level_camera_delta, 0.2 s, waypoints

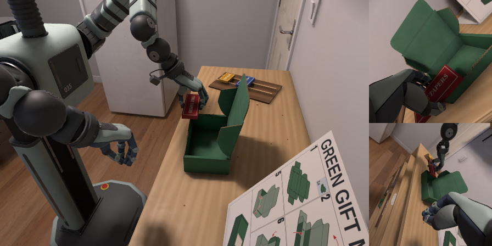R -150 369 368, 8 100 -3, 73 -4 69, 0, tips 11 35 103, 19 40 105, 4 42 105, -11 42 102. L 10 416 647, 0 100 0, -99 0 13, 45, tips 13 -10 104, 18 -67 105, 3 -67 105, -11 -67 102. Base. Camera 1399, -2 60 80, 100 4 0

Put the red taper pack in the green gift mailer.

R500500501500500500500t501503500i501502501m500499500r500500500 L500507477499499499485t500485498i500509499m500504500r501503499 B500500500
